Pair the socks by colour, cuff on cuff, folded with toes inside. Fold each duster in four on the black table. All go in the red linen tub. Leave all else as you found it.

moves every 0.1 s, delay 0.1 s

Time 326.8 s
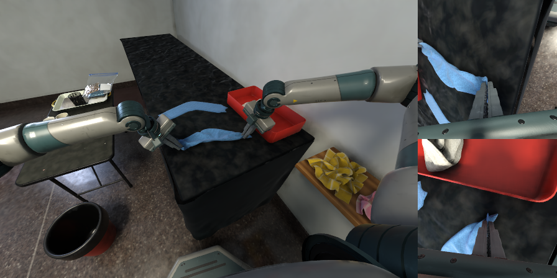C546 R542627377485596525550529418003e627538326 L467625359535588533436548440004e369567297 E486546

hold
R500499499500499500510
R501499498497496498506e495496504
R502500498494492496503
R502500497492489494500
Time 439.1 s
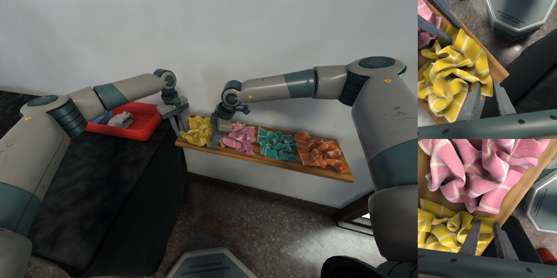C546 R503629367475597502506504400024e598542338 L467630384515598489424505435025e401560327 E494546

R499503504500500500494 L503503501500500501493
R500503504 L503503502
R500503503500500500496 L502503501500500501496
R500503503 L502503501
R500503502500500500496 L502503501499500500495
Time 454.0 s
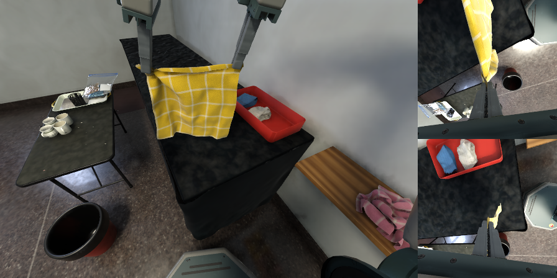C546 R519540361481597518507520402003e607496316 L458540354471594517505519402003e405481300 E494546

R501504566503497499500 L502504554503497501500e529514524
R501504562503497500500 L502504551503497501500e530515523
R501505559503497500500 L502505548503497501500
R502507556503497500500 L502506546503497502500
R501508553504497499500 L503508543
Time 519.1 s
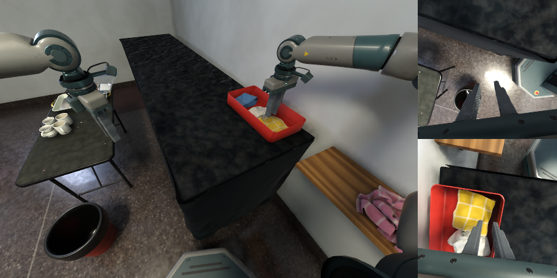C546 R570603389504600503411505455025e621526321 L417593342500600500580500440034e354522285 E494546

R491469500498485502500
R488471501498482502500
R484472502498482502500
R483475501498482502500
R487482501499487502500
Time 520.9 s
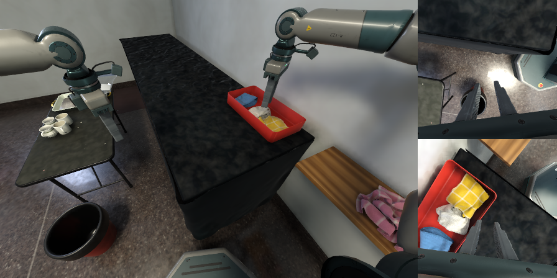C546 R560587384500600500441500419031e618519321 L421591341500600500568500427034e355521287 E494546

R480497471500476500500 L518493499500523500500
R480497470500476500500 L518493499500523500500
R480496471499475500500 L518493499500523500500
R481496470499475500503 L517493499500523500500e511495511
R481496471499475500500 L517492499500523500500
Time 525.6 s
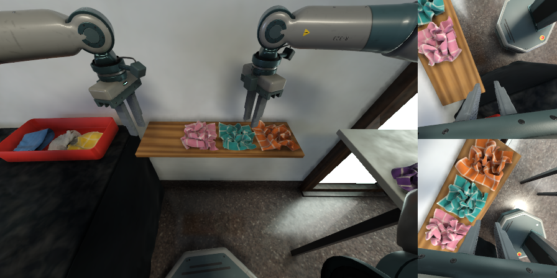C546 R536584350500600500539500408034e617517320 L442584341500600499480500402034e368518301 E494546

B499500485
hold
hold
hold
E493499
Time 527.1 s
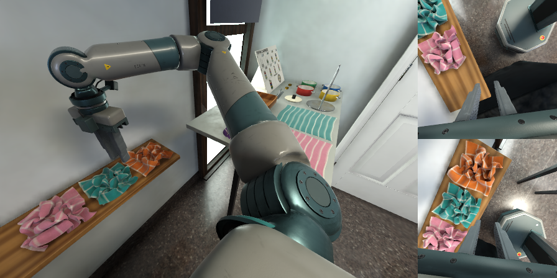C538 R422587328500600500597500477034e492520376 L374587247501600500567500426034e365522162 E440538

hold
hold
hold
hold
hold
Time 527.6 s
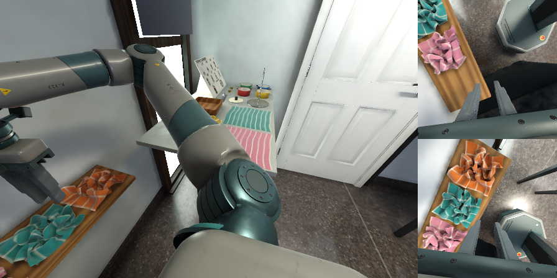C535 R399588305500600500600500503034e455521369 L374588214501600500584500445034e385522130 E426536

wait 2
E507501
E527504
E558509
E593514
E622518
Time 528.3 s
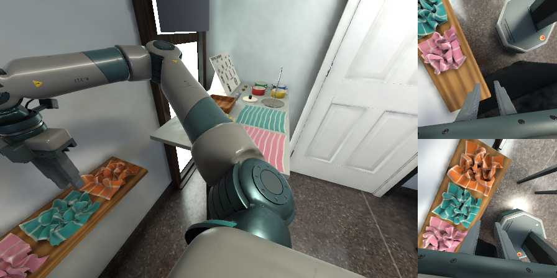C537 R410587318500600500599500490034e474520374 L373587231501600500576500435034e374522145 E433537

E643521
E652523
E650522
E635520
E609516
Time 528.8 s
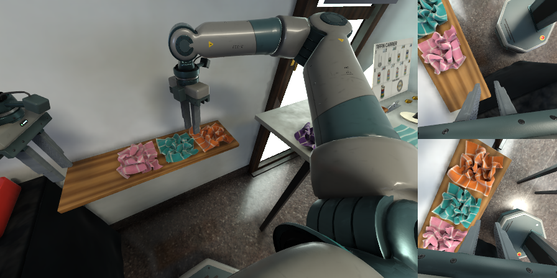C543 R495585355500600500566500425034e580518354 L408585316501600500512500401034e352519252 E475543

E574511
hold
hold
hold
hold
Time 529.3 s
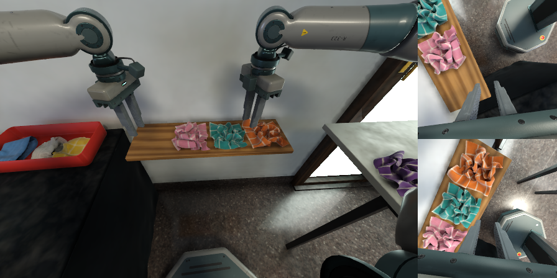C546 R535584350500600500539500408034e615517322 L441584341501600500480500402034e367518298 E494546

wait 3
R487506502500495501500 L506505505500500499496
R473513504499490502500 L512512510500499498491
R462520506499485503500 L517518515499499497500
R459522508498484503500 L518521517499499496496
R460523507499483503500 L519521517500499496500
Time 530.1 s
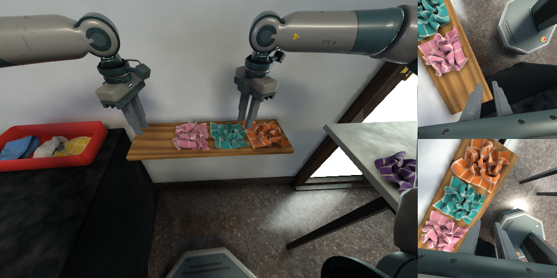C546 R530587352499600499546500411034e611518325 L444587344502600499480500402025e369520302 E494546

R462523506499483503500 L519521515500499496495
R465523505499483503500e473516518 L518520515500499496500
R467523506499483504500e472517517 L517521514500499496496
R470523506499483504500e475517515 L516521514500499496500
R472524505499483503500 L515522513500499496497
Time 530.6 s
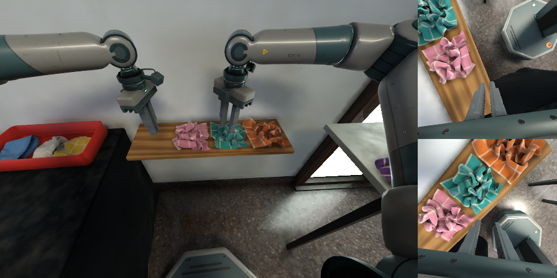C546 R515596354496600497565500424034e600524333 L451595350507600498481499402012e374526308 E494546

R475524505499484503500 L514521512500499496500
R478525504498483503497 L514522511500499496500
R482524505498484504500 L512522510500499496500e507515509
R484525504499484504500 L512522509500499496500
R488525504500489503500 L511522509
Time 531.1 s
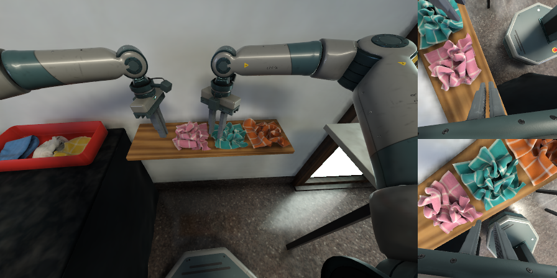C546 R506606357493599493580501441031e592532338 L457604355512599497483500402008e377532311 E494546

R490525504500493501500 L510522508500500498503
R491525504 L509523507500500500503
R492525504 L508523506500500500496
R494526503 L507523505
R496525503 L506522505
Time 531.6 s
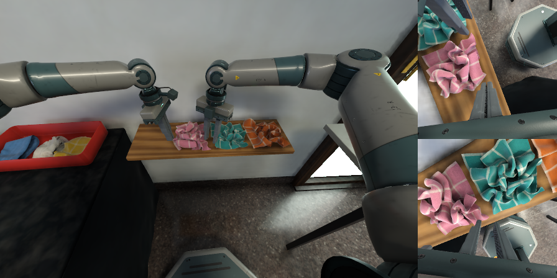C546 R501616359492599491586502449031e588539340 L461613358515599497483499401002e379537315 E494546

R498518502 L504516503
R499510500
hold
hold
hold
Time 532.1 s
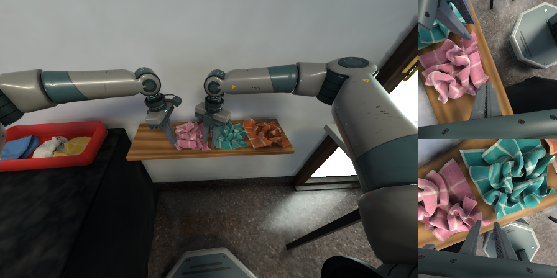C546 R500623359492599491586502449031e586543341 L462619360515599497483500401002e381541316 E494546

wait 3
R501499499
hold
hold
R501507499 L501504499501500502500
R501514499 L502509500501500505500e510498506
R501519499e499511501 L502513500502500507500
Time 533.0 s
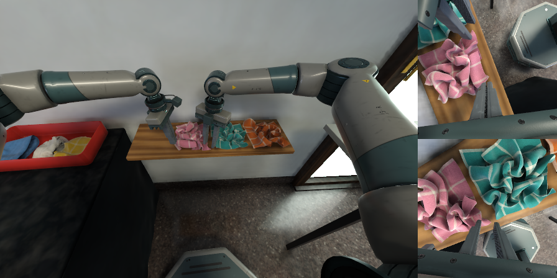C546 R500624360492599491586503449031e587543341 L462620360514599498483500401002e381541316 E494546

R501518499e499511501 L502514500502500508500
R501514499e498507501 L502513500502500508500
R500511499 L502512500501500508500
L502512500501500507500
R500502500500500500496 L502511500501500507500
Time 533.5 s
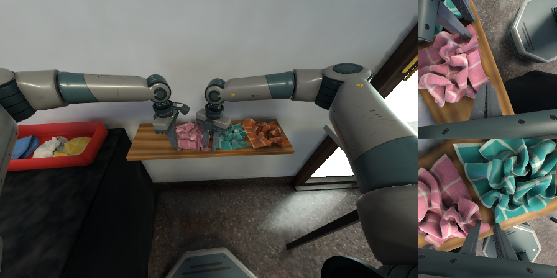C546 R501630360492599491586503449030e586547341 L463625360505600499483500401002e387540320 E494546

L502512500501500505500
R500502499500500500493 L503511500
R500502499 L503510500
R499502500500500500494 L503508499
R498502500
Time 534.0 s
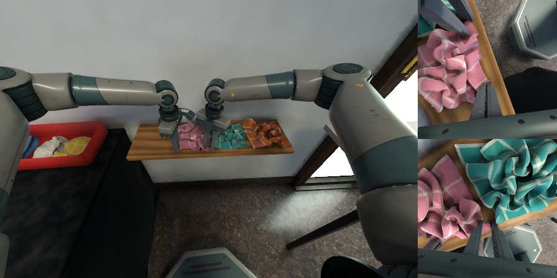C546 R500630360491599492586504449017e586547342 L464630360498600500483500401002e391541322 E494546

R497502501499500500496 L501504499
R496502501
R496502501499500500497
R496502502
R497502501500500499497
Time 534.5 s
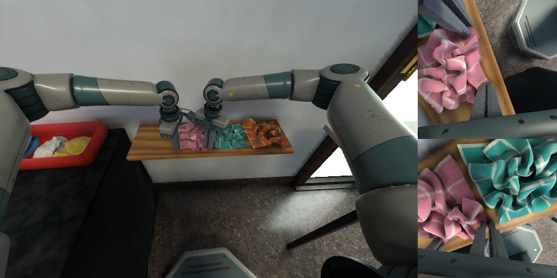C546 R499630361491599491586503449009e585547342 L464630361498600501483500401002e392542323 E494546

R497502501
R498502501500500500505
R498502501500500500495
R498502501
hold
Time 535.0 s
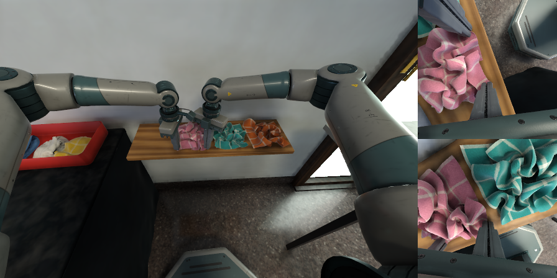C546 R498630362491599491586503449002e584547343 L464630361498600501483500401002e392542323 E494546

hold
L500504499
L499504499
L496504499
L493504498
L489504498
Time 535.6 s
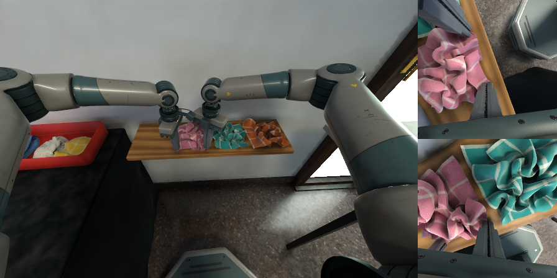C546 R497630362491599491586503449002e583547343 L464630361499600501483500401002e391542323 E494546

L485504497
L482504497
L480504497
L479504497
L478504497
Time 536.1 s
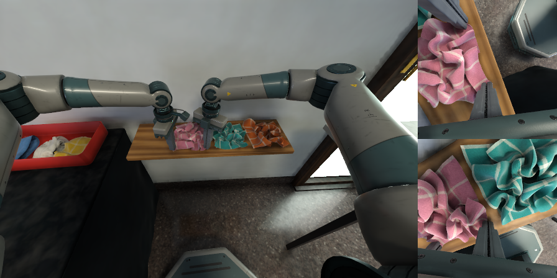C546 R497630362491599491586503449002e583547343 L459630360499600501483501401002e387542321 E494546

L478504497
L479504496
L481504496
L483504497e491500494
L486504497
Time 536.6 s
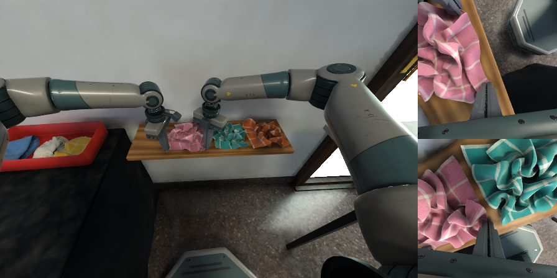C546 R497630362491599491586503449002e583547343 L451630360499600501483501401002e381542317 E494546

L489504498
L492504498
hold
L497503499500502500508
L498501499499507498500
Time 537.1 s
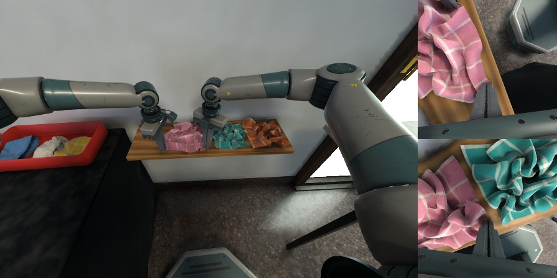C546 R497629362491599491586503449002e583547343 L448630359499600501483501401002e379541315 E494546

L499497499499512496514
L501492499499515495500
L502484500499516494507
L503477499499516493500
L502471500499516493507
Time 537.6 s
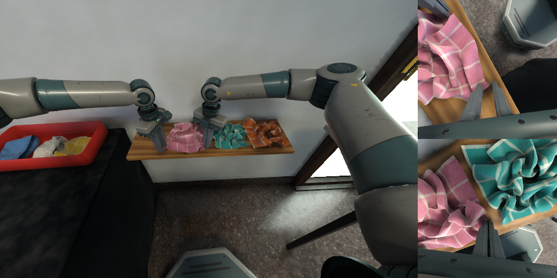C546 R498629362492599491586503449002e583547342 L448627359504600499467501405024e377542313 E494546

L502467500499516493500
L501470500500513495500
L502479499500509496500e499492498
Le500494499
hold
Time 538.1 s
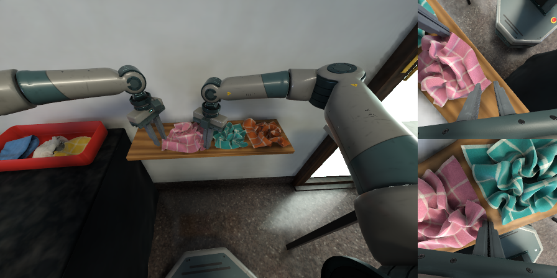C546 R498629362491599491586503449002e583547342 L449617359511599497452503412031e373539311 E494546

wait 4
L500500500
hold
hold
L506502503500492501493
L511505506499485501486
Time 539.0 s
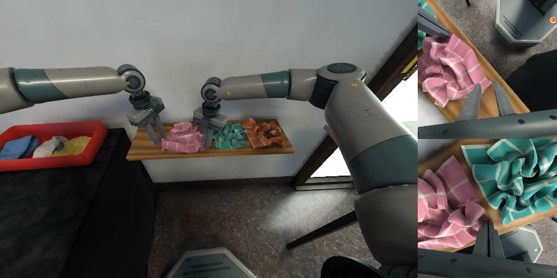C546 R498629362491599491586503449002e583547342 L449616359512599497451503413027e373538310 E494546

L514508509499479501500
L515510509499476501493
L513511508499475501500
L511512506499474502497
L508513505499475502500
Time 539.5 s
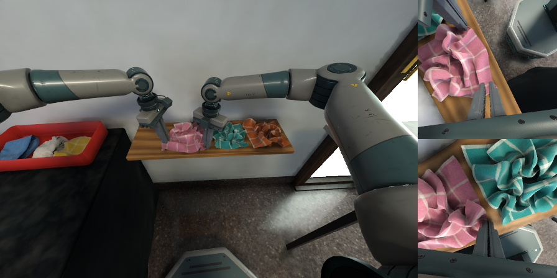C546 R497629362491599491586503449002e583547342 L453619362512599498474502403010e378539314 E494546

L506514503499476501500
L503516502500482501500e506506505
L502518501e503507503
L501519500e503508503
L501517499500499500500
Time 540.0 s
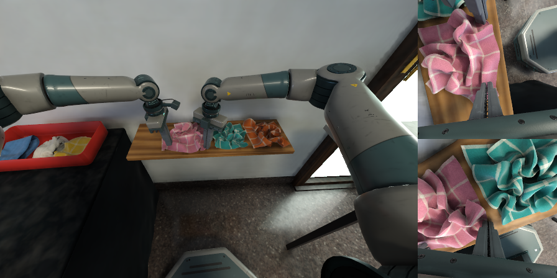C546 R498630362491599491586503449002e583547342 L456626364510600500503500400003e380541316 E494546

L500512499
hold
L501502499500500500497
L503502499
L506502500500500500506
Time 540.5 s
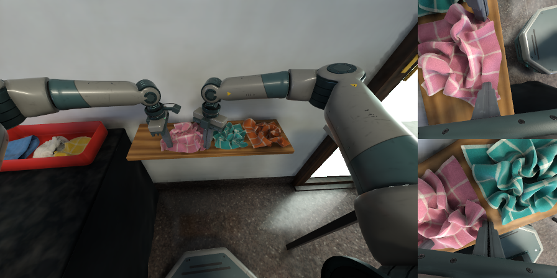C546 R497630362491599491586503449002e583547343 L456630364510600501503500400000e381543317 E494546

L509502500
L512502501
L514502500
L516502500
L516502500
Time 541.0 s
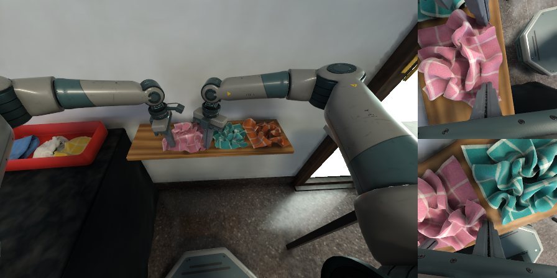C546 R498630362491599491586503449002e583547343 L459630364510600501503501400001e383543318 E494546

L515502501
L514502500
L511502500
L509502500
hold
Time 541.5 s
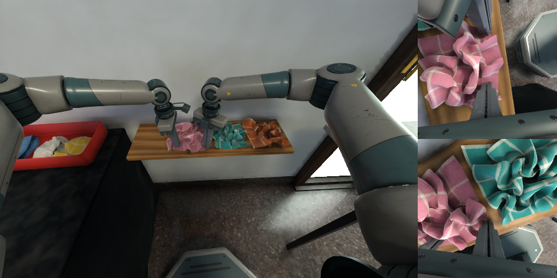C546 R497630362491599491586503449002e583547343 L464630365509600501503501400001e387543320 E494546

L503501499
L501496499
L500490498
L498480498e497489497
L496471498e497482496
